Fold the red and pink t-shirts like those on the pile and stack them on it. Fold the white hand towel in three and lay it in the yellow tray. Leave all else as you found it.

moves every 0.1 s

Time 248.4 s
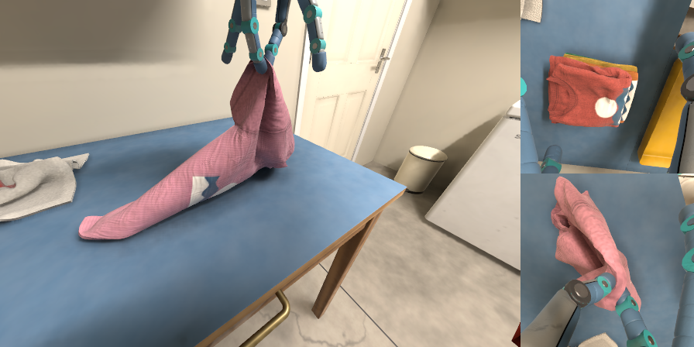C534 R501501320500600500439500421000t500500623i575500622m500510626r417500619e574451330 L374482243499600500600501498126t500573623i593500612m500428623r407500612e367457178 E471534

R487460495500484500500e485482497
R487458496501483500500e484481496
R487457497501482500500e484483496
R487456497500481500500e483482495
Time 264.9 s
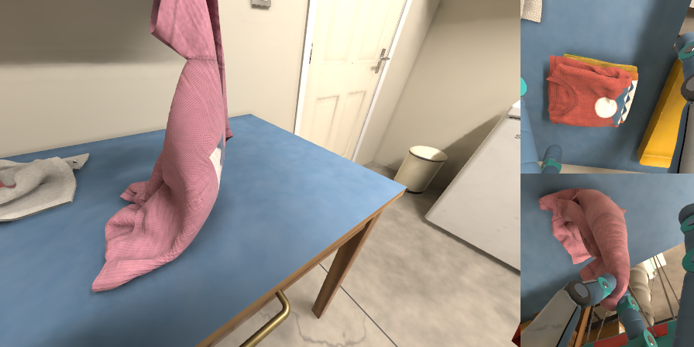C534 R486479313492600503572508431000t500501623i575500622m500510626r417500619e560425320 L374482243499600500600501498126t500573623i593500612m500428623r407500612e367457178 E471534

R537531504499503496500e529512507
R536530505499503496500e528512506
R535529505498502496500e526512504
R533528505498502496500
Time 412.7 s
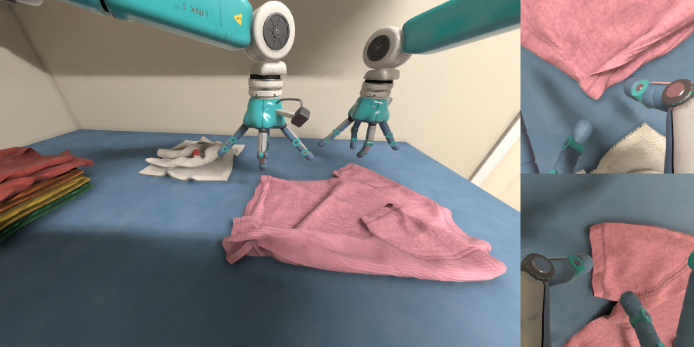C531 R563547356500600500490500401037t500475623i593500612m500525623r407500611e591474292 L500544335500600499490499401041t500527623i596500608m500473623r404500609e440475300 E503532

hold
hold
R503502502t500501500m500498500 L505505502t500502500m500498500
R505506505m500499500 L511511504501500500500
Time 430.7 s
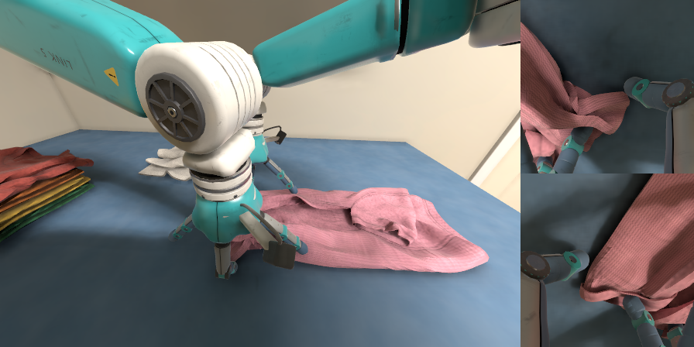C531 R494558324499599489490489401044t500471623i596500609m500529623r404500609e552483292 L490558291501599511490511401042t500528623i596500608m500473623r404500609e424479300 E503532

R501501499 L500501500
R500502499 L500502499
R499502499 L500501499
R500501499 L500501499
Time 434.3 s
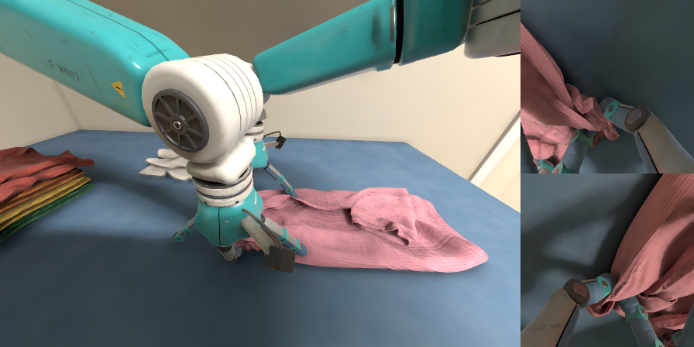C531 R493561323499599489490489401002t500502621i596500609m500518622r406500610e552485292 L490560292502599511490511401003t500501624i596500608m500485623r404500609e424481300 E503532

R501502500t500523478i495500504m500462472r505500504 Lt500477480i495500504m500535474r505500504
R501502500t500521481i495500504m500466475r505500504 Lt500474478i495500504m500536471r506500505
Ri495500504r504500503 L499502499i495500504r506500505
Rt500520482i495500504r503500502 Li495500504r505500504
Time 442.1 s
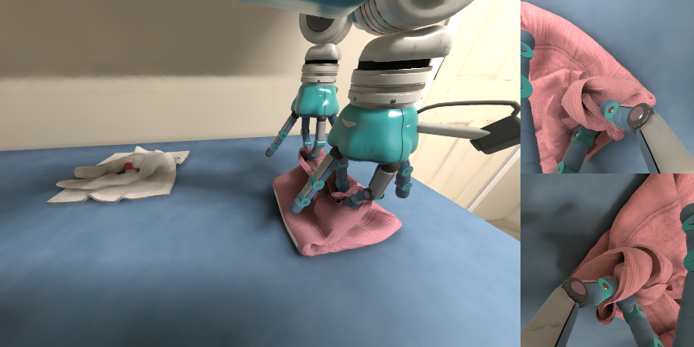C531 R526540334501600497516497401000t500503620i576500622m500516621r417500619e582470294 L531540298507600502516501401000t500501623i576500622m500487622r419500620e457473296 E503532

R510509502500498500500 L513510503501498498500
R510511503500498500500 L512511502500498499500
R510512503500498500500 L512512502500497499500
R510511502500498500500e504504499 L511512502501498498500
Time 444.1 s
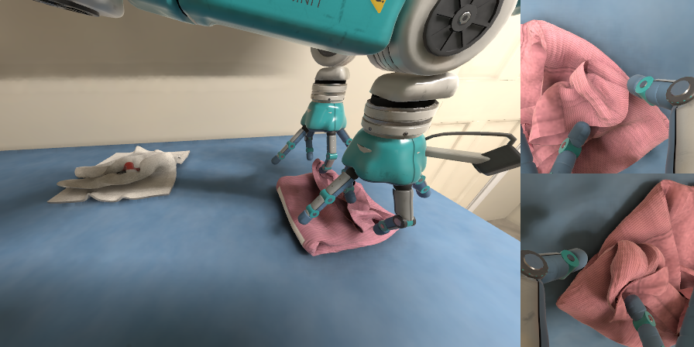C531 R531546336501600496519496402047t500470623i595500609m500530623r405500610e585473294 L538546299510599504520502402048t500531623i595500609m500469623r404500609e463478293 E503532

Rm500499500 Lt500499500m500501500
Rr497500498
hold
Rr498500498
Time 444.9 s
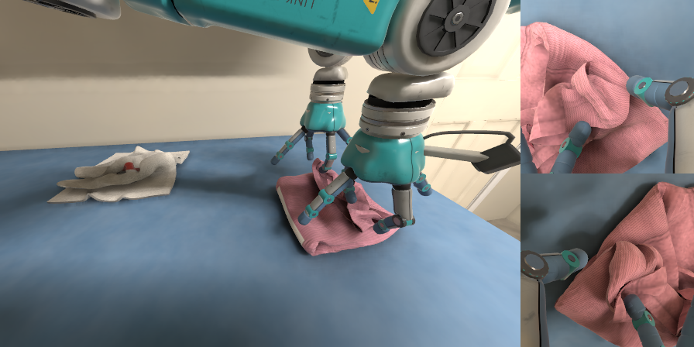C531 R531546336505600498519497402046t500470623i596500608m500529623r404500608e584473294 L538546299514599504520501402046t500530623i596500608m500470623r404500608e462478294 E503532

R501494498503500488500 L501495501501501490500
R503493498503501488500 L502493501501501490500
R505491497503501487500 L504491501502501491500
R506489498503501487500 L504489501502501491500
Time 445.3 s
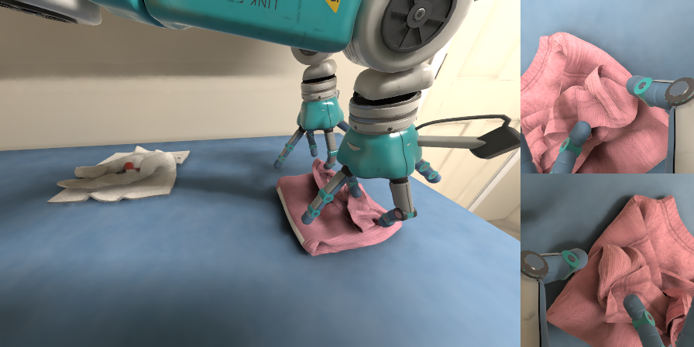C531 R533543335524597502518498402046t500470623i596500608m500529623r404500608e578469295 L540543300528596506518501402046t500530623i596500608m500470623r404500608e455479296 E503532

R506488498503500488500 L505488502501501490500
R507488497503500488500 L505488503501501490500
R508487497503501488500 L506487503501501490500
R508487497503501488500 L506487502501501491500
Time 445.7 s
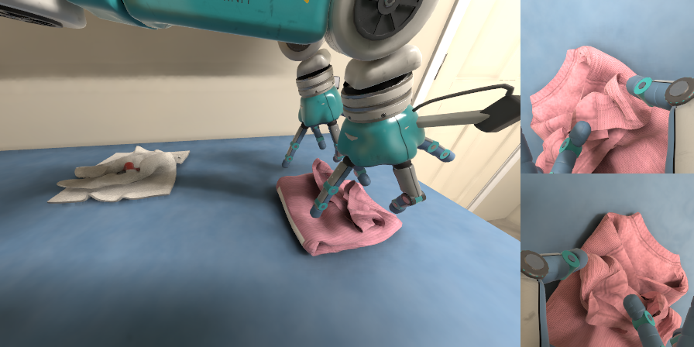C531 R537538335540591506517500401046t500470623i596500608m500529623r404500608e574465295 L543538302542591507517500401046t500530623i596500608m500470623r404500608e450479298 E503532

R505491498 L504491501501501494500
R502496499501500497500
hold
hold
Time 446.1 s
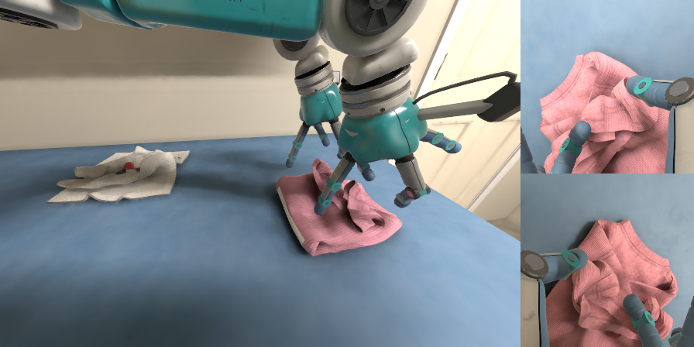C531 R538537335545589508517500401046t500470623i596500608m500529623r404500608e572464295 L543537302545589507516500401046t500530623i596500608m500470623r404500608e449480298 E503532

R502503499 L503504499500500498500
R505507499500500499500 L506510499501500497500
R508509499500500498500 L508511499501499496500
R509507499501500497500e500500500 L508508499501499495500
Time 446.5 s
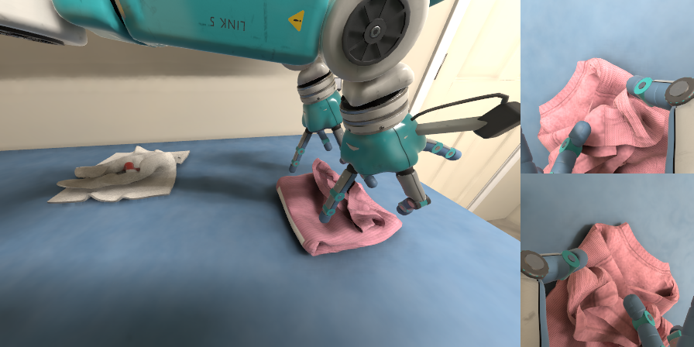C531 R540540335547588508517500401046t500470623i596500608m500529623r404500608e573466295 L546541302549587508517500401046t500530623i596500608m500470623r404500608e449483297 E503532

R510505499 L508506499501500495500
R509502499501500498500 L509503500501500495500
R512501499500501498500 L511501500501500495500
R513499500500500497500 L512499500501500495500
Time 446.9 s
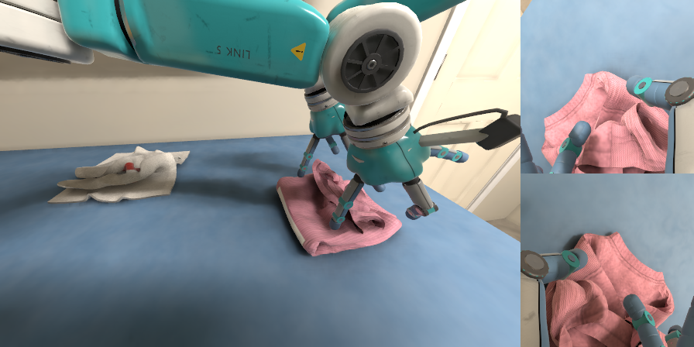C531 R545542335550586508516500401046t500470623i596500608m500529623r404500608e574465295 L550543302555583509516500401046t500530623i596500608m500470623r404500608e450486296 E503532

R515498501 L512497500501500496500
R515498501501500498500 L513496500501500496500
R516499501501501498500 L514496501501500495500
R516499501500500497500 L514496501500500495500
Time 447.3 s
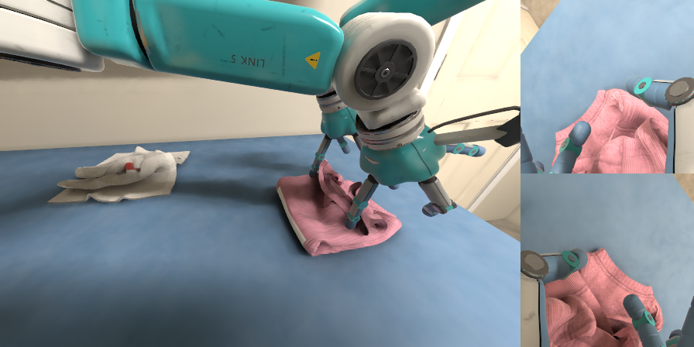C531 R552542336552585509516500401046t500470623i596500608m500529623r404500608e578465295 L556542303561579510516500401046t500530623i596500608m500470623r404500608e453488295 E503532

R515498501 L513496501500500496500
R515498501500500498500 L513496500501500496500
R515498501501500498500 L513496500501500496500
R514498501501500498500 L513496501501500496500
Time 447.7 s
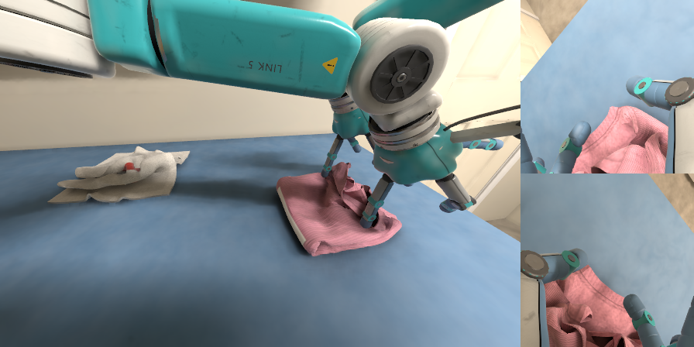C531 R559542337555583509516500401046t500470623i596500608m500529623r404500608e582464294 L562541304565575511516500401046t500530623i596500608m500470623r404500608e456489294 E503532

R514498502 L513496502501500497500
R514498502500500498500 L513496501500500497500
R515498501 L513495501500500496500
R513498501500500498500 L512496500501500497500
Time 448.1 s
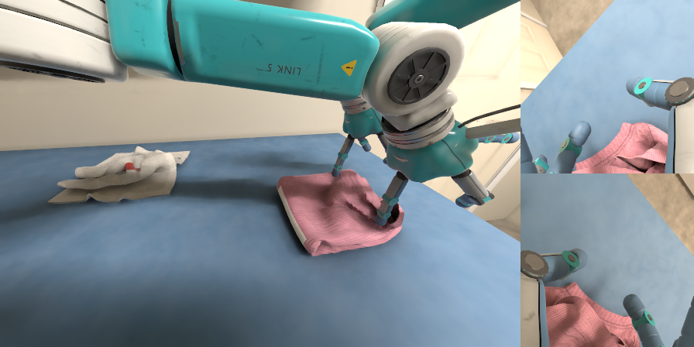C531 R565542338557582509516500401046t500470623i596500608m500529623r403500608e585464293 L568539305569572511516500401046t500530623i596500608m500470623r404500608e460490292 E503532

R508498500 L508497500501500498500
hold
hold
hold
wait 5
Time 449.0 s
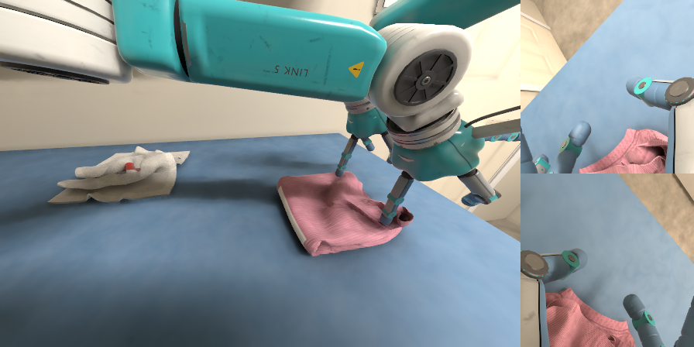C531 R566541338558581509516500401046t500470623i596500608m500529623r403500608e586464293 L569539305570571511516500401046t500530623i596500608m500470623r404500608e462490291 E503532

R504499501501500499500 L504498500500500498500
R508499502501500498500 L508497501501500495500
R510499502501500497500 L510497500501500494500
R510499501501500497500 L509497501501500494500
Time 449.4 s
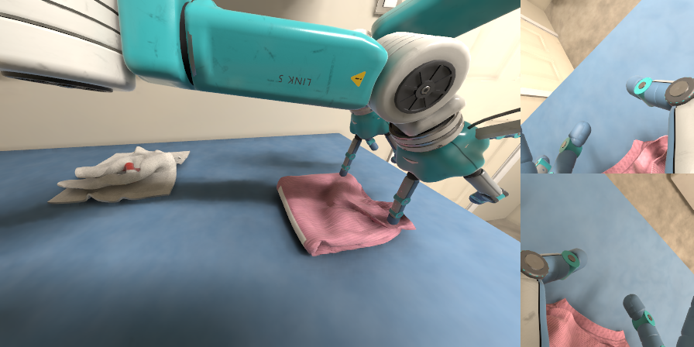C531 R569542339560579510517500401046t500470623i596500608m500529623r403500608e587464293 L573538306574566512516500401046t500530623i596500608m500470623r404500608e463492291 E503532

R509499501501500497500 L509497501501500494500
R509499501500500497500 L509498501501500494500
R508499501500500497500 L509498501501500493500
R508499501501500497500e498499501 L509498501501499493500
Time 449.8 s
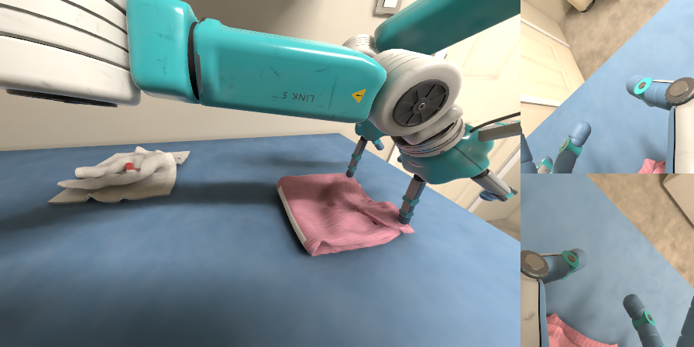C531 R573542340564576511516500401046t500470623i596500608m500529623r403500608e587464293 L577538307580558513516500401046t500530623i596500608m500470623r404500608e464495289 E503532

R508499501501500497500e499497500 L509498502501499494500
R507498501501500497500 L508499501501500495500
L505499500501500496500
hold
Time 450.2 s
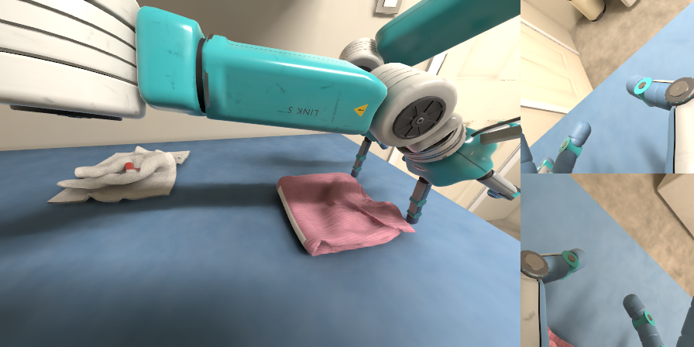C531 R576541340566574511516501401046t500470623i596500608m500529623r403500608e587464293 L579538307584553514517500401046t500530623i596500608m500470623r404500608e465497287 E503532

hold
R500499499
R500497499 L500497499500500501500t500505500m500495500
R500489499499500503500 L500488499500501502500t500506500m500494500
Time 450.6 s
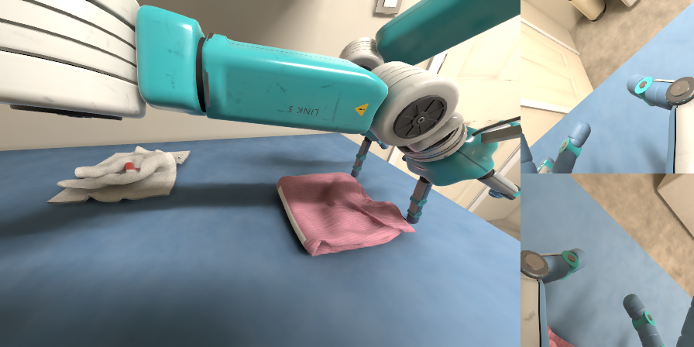C531 R576541340566574511516500401046t500470623i596500608m500529623r403500608e587463293 L579537307583554514517500401050t500532623i596500608m500468623r404500608e465497287 E503532

R500479499499500505500 L499478499499501504500
R501476499499500506500 L498476499499500505500
R501477498499500506500 L496478499499500505500
R502479498498500506500 L492481500498500508500
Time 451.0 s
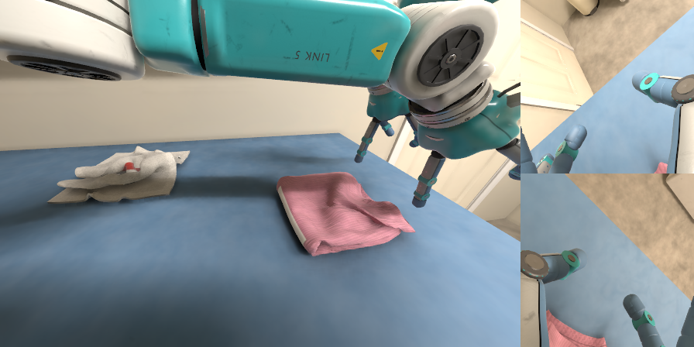C531 R576532340559580510516500401046t500470623i596500608m500529623r403500608e592458291 L578528307579560513516499401058t500536623i596500608m500464623r404500608e465490290 E503532

R502481499498500506500 L487484500497499511500
R502484498499500506500 L481487500497499512500
R501485497499500506500 L477490500496498512500
R502486497499500506500 L475494501494495511500
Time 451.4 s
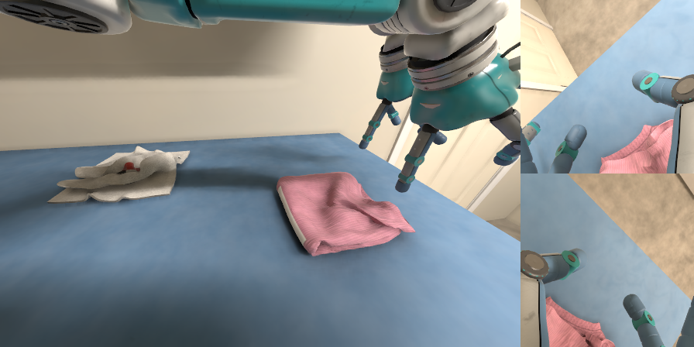C531 R576526340551585508516499401046t500470623i596500608m500529623r403500608e597454288 L569523308567573511520497402058t500536623i596500608m500464623r404500608e463481293 E503532

R503487497499500507500 L474498500493491510500
R503488497499500507500 L473500501492489509500
R503488496500501506500 L472500501492489509500
R503489496499500506500 L471500501492489509500
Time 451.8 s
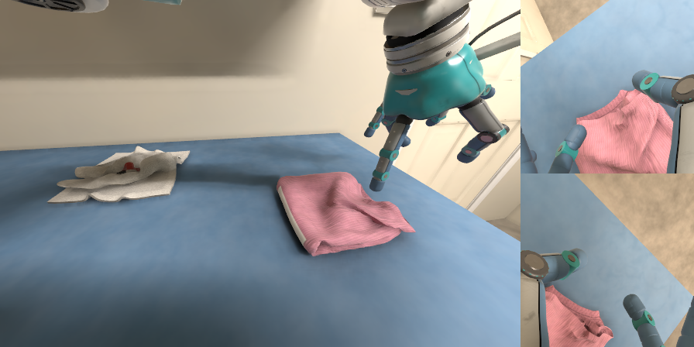C531 R577522339544590507516500401046t500470623i596500608m500529623r403500608e602451285 L559524308557582511534489406058t500536623i596500608m500464623r404500608e457477296 E503532

R503490496499500506500 L471501501492489509500
R503491495499500506500 L472502501491489508500
R502492495499500506500 L473502502491489508500
R502493495499500506500 L475502502492489509500
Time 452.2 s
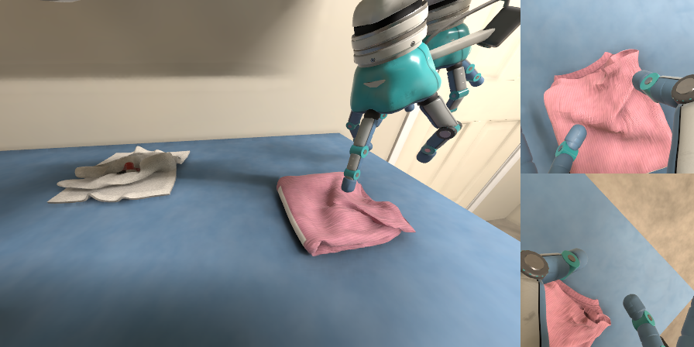C531 R578518337534594505516499401046t500470623i596500608m500529623r403500608e607449283 L545526309543590508552482417058t500536623i596500608m500464623r404500608e451475298 E503532

R503494495499500506500 L477502501492489509500
R502494494499500506500 L479503500493487506500
R501495494499500505500e507496494 L481504500494484504500
R500495494500500505500 L481505501495483503500
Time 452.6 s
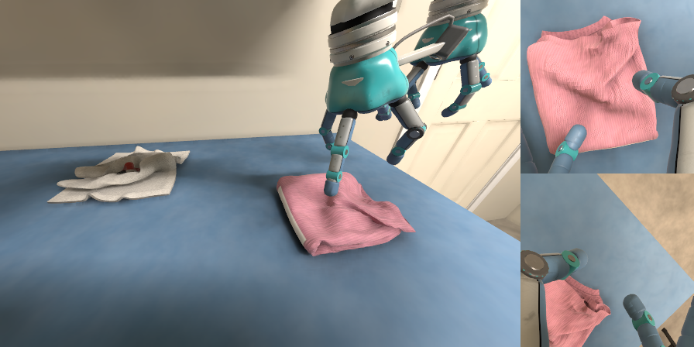C531 R579517335527596504516499401046t500470623i596500608m500529623r403500608e611448280 L537527309535594506568480429058t500536623i596500608m500464623r404500608e447474299 E503532

R501495493500500505500 L482505501495483503500
R502495493499500505500 L483505501495483503500
R502495493499500505500 L484506500495484503500
R501496493499500505500 L484507500495484502500
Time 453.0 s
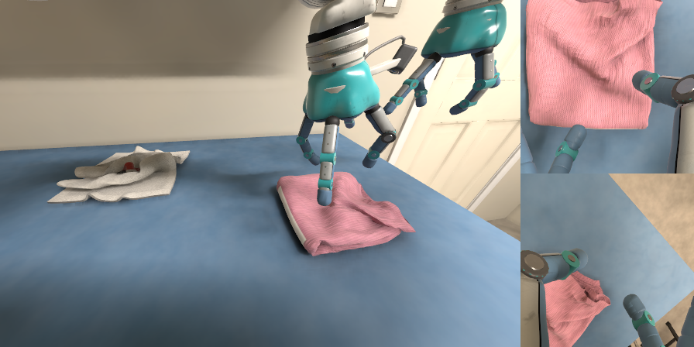C531 R579515332519598503516500401046t500470623i596500608m500529623r403500608e615448277 L528531310529596507585478453058t500536623i596500608m500464623r404500608e443474300 E503532

R502496492499500505500 L484508501495483503500e491507501
R502496492499500505500 L485509501495483503500e491509500
R502496491499500505500 L486509501495483503500
R501496491500500506500 L487509500495483503500
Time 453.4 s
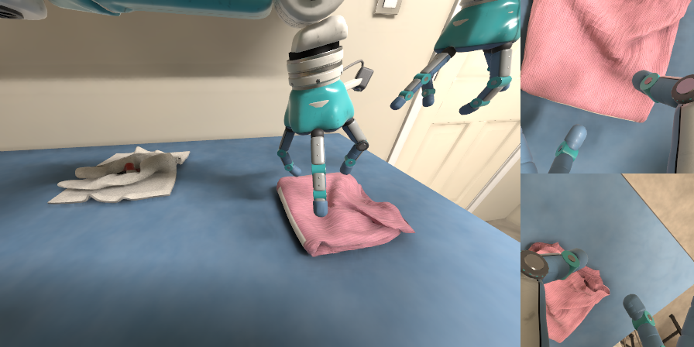C531 R580514329513599501516499401046t500470623i596500608m500529623r403500608e619448274 L522535311524597506594479474058t500536623i596500608m500464623r404500608e439477300 E503532

R501498491499500506500 L488511500495484503500
R502498491499500505500 L489511500495484503500
R502497491499500505500 L489511500495483503500
R501497490499500505500 L491511500495483502500
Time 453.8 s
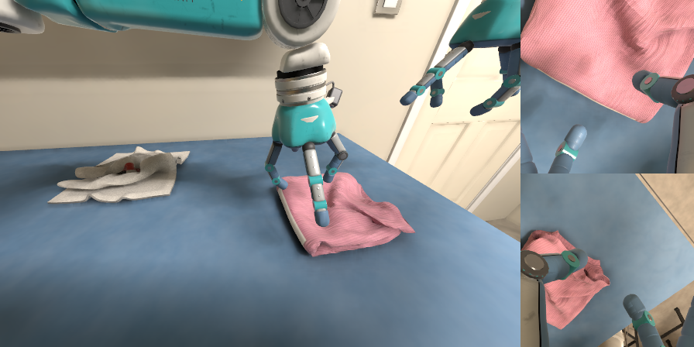C531 R580514325503600500516499401046t500470623i596500608m500529623r403500608e623448270 L517541311518598504598482504058t500536623i596500608m500464623r404500608e437480300 E503532

R502498491499500505500 L493511501496484502500
R501499494500500503500 L495507500497490502500
hold
R500498499 L500499499
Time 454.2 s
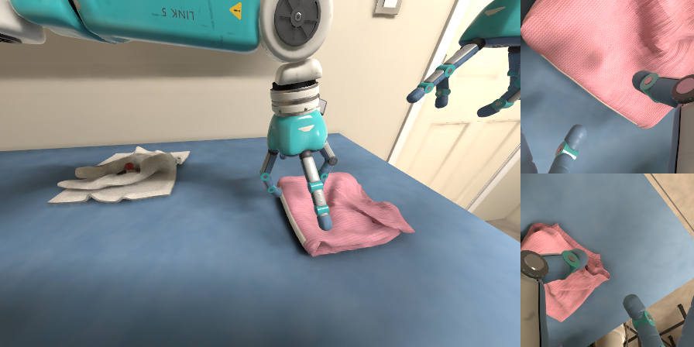C531 R581514323500600500516500401046t500470623i596500608m500529623r403500608e625449267 L515544311516599502597484516058t500536623i596500608m500464623r404500608e437482300 E503532

hold
hold
L501502499
L501505499
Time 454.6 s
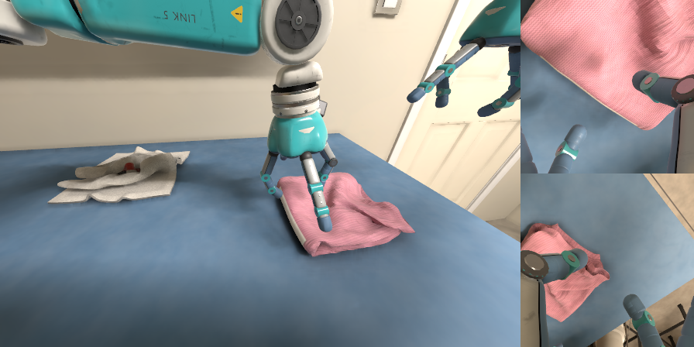C531 R581514324500600500516500401046t500470623i596500608m500529623r403500608e625449267 L515544311516599502597484516058t500536623i596500608m500464623r404500608e437482299 E503532

L501509499
L501512499
L500516499
L500517500
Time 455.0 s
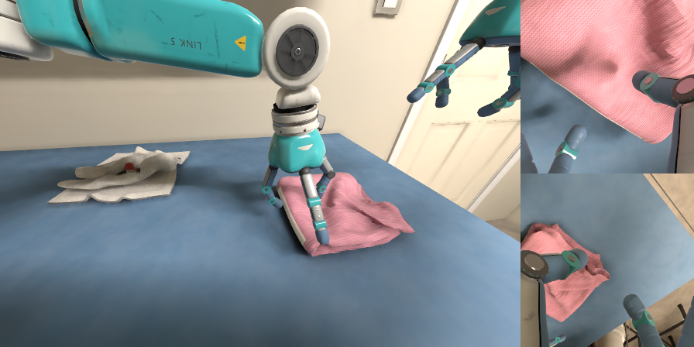C531 R581514324500600500516500401046t500470623i596500608m500529623r403500608e625449267 L516551311516599502598484516058t500536623i596500608m500464623r404500608e438486299 E503532

L501516500
L501513499
L501511498
L500507499
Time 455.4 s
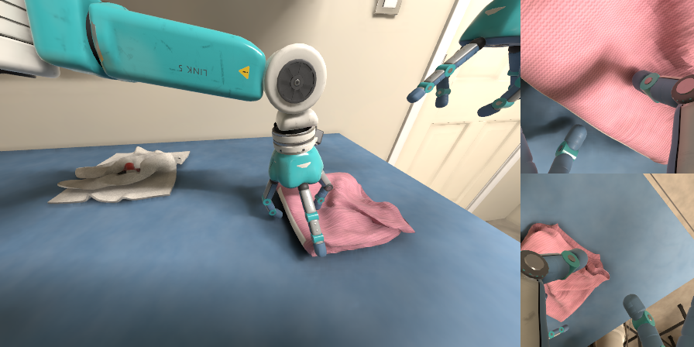C531 R581514324500600500516500401046t500470623i596500608m500529623r403500608e625449267 L516557311516599502598484516058t500536623i596500608m500464623r404500608e439489298 E503532

L500503500
hold
L500499499
hold
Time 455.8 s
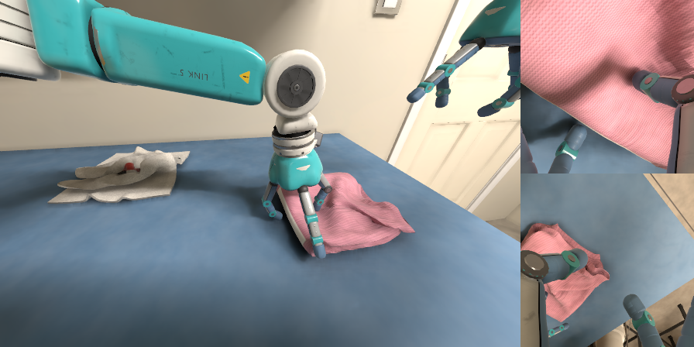C531 R581514324500600500516500401046t500470623i596500608m500529623r403500608e625449267 L516558311516599502597484516058t500536623i596500608m500464623r404500608e439490298 E503532

hold
hold
L500499499
L500500499
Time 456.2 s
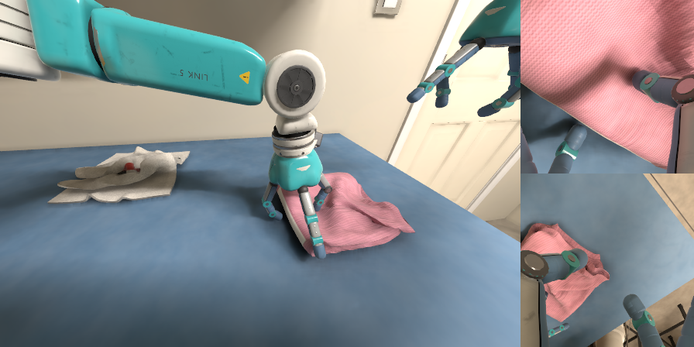C531 R581514324500600500516500401046t500470623i596500608m500529623r403500608e625449267 L516558311516599502597484516058t500536623i596500608m500464623r404500608e439490298 E503532

L500501499
L501501500
L501501500
L500501499
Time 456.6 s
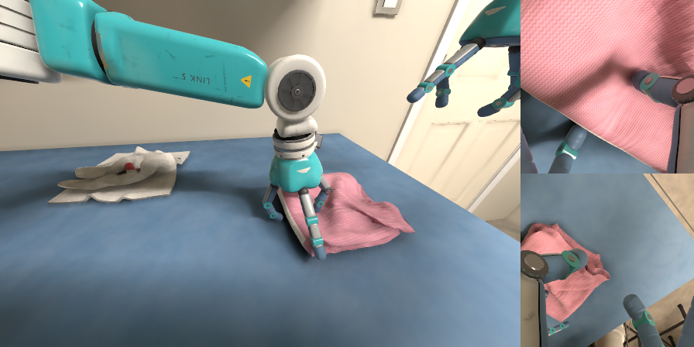C531 R581514324500600500516500401046t500470623i596500608m500529623r403500608e625449267 L516559311516599502597484516058t500536623i596500608m500464623r404500608e439490298 E503532

hold
hold
hold
hold
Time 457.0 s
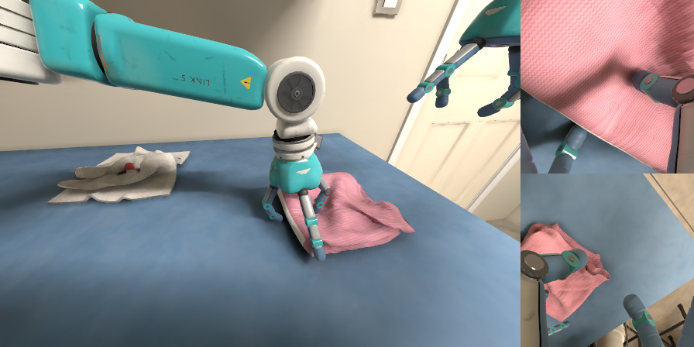C531 R581514324500600500516500401046t500470623i596500608m500529623r403500608e625449267 L516559311516599502597484516058t500536623i596500608m500464623r404500608e439491297 E503532

hold
hold
hold
hold
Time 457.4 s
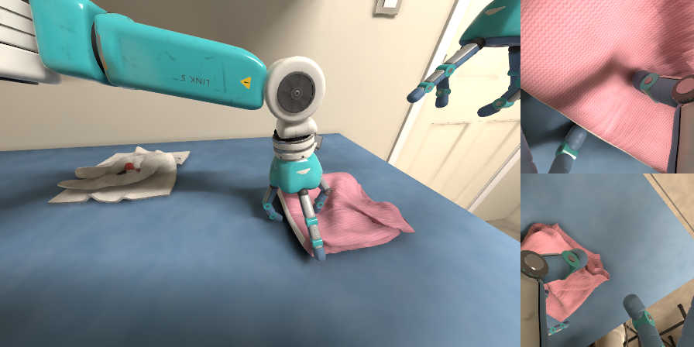C531 R581514324500600500516500401046t500470623i596500608m500529623r403500608e625449267 L516559311516599502597484516058t500536623i596500608m500464623r404500608e439491297 E503532

hold
hold
hold
hold
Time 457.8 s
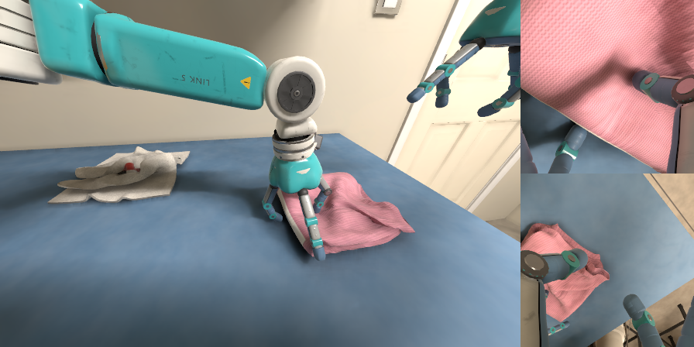C531 R581514324500600500516500401046t500470623i596500608m500529623r403500608e625449267 L516559311516599502597484516058t500536623i596500608m500464623r404500608e439491297 E503532

Lt500496500m500506500
Lt500489503m500507502
Lt500486501m500511499
Lt500483499m500512498
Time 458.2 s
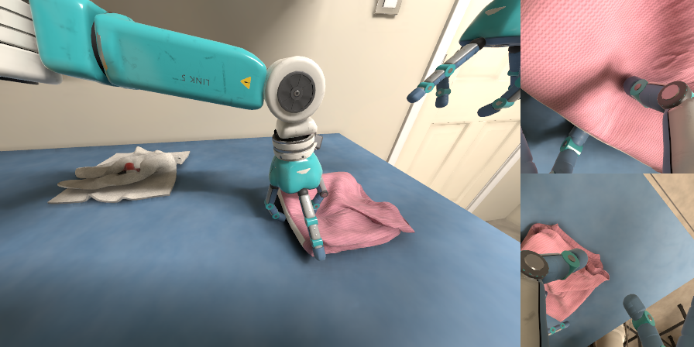C531 R581514324500600500516500401046t500470623i596500608m500529623r403500608e625449267 L516559311516599502597484516039t500525625i596500608m500472623r404500608e439491297 E503532

Lt500480495m500513497
Lt500480493m500512497
Lt500481492m500511497
Lt500483492m500511497
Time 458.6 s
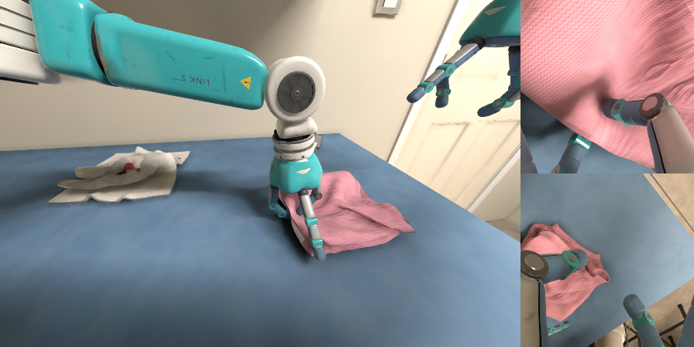C531 R581514324500600500516500401046t500470623i596500608m500529623r403500608e625449267 L516559311516599502597484516003t500502618i596500608m500485620r404500608e439491297 E503532

Lm500511496
Lm500511496
hold
Lm500512495
Lm500512494
L500498499m500513494
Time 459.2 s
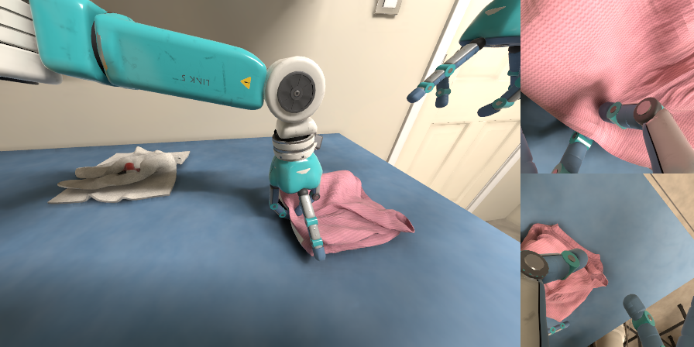C531 R581514324500600500516500401046t500470623i596500608m500529623r403500608e625449267 L516559311516599502597484516002t500500618i596500608m500485621r404500608e439491297 E503532

L501494499
L501489499500500499500
L502486500501500498500
L502483500
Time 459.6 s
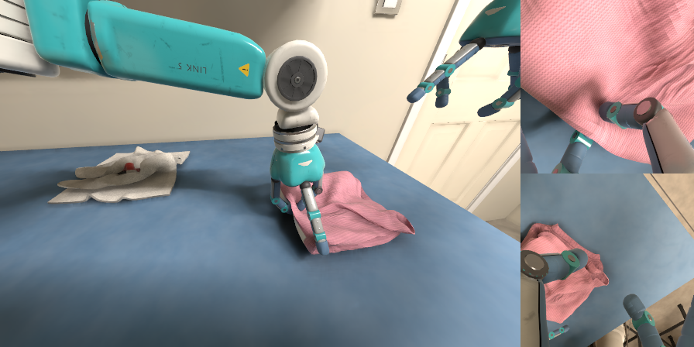C531 R581514324500600500516500401046t500470623i596500608m500529623r403500608e625449267 L517556311517599502597483516001t500500619i596500608m500486622r404500608e439489298 E503532

L503479500500500498500
L504476500500500498500
L504473499501500498500
L503472500501500498500
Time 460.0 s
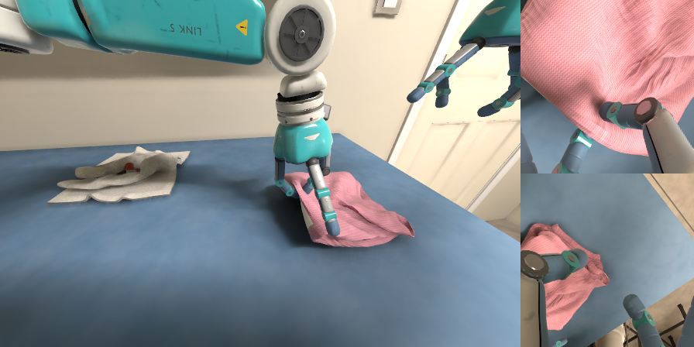C531 R581514324500600500516500401046t500470623i596500608m500529623r403500608e625449267 L519545311520598503597480515001t500500619i596500608m500486622r404500608e438484299 E503532

L503472500500500498500
L503474500500500498500
L504478499500500498500
L503482499500500498500
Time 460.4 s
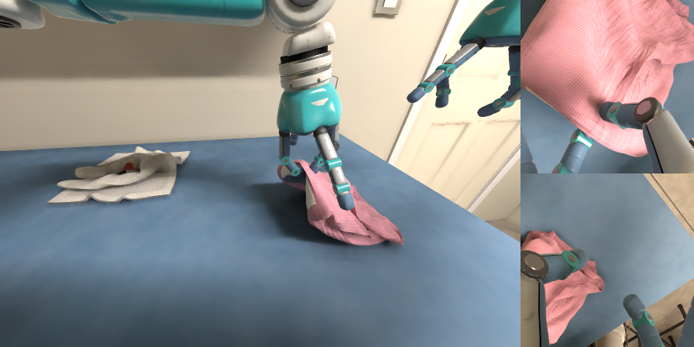C531 R581514324500600500516500401046t500470623i596500608m500529623r403500608e625449267 L520536312523597503596477516001t500500619i596500608m500486622r404500608e437479300 E503532

L502484500
L501487500501500499500
L501493499
hold
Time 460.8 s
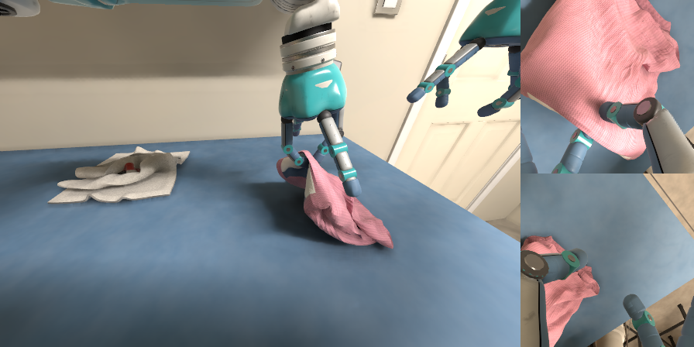C531 R581514324500600500516500401046t500470623i596500608m500529623r403500608e625449267 L521531312524597504596475515002t500500619i596500608m500486622r404500608e437477300 E503532

hold
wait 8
L499493499
L499487499500500501500
L500483499500499502500
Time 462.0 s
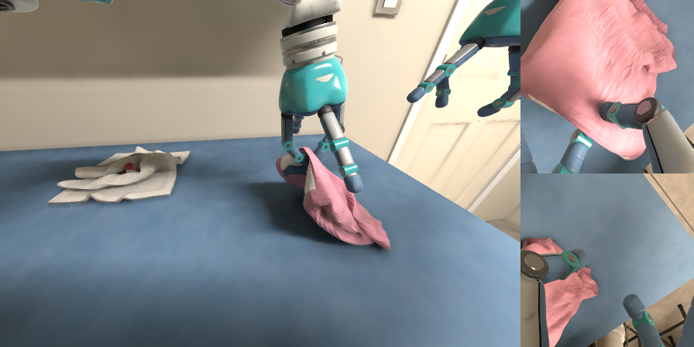C531 R581514324500600500516500401046t500470623i596500608m500529623r403500608e625449267 L521530312524597504596476515001t500500619i596500608m500486622r404500608e437475300 E503532

L500482499499500503500
L500480499499500503500
L499478499500500503500
L498475498500500503500
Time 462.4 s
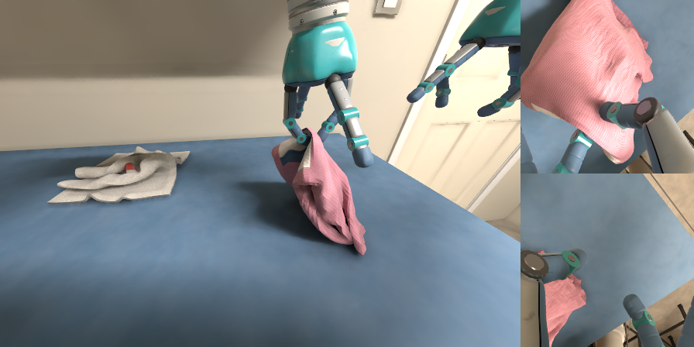C531 R581514324500600500516500401046t500470623i596500608m500529623r403500608e625449267 L520521312519598503597480516001t500500619i596500608m500486622r404500608e439470300 E503532

L498472499499500503500
L498470499499500504500
L497469499499500505500
L495468498500501505500
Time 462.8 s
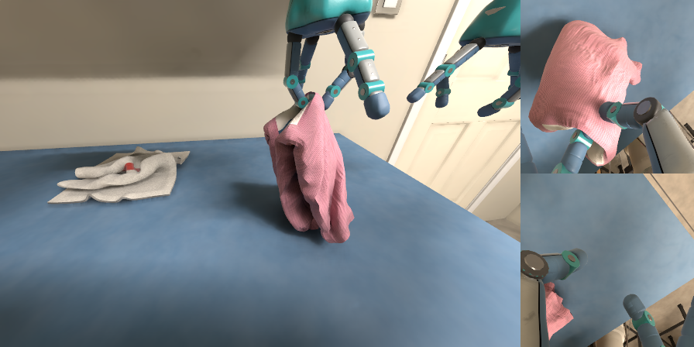C531 R581514324500600500516500401046t500470623i596500608m500529623r403500608e625449267 L519509312514599502598486516001t500500619i596500608m500486622r404500608e442462300 E503532

L492469498500502504500
L488469499500503504500
L485471499499503504500
L484473498499502504500
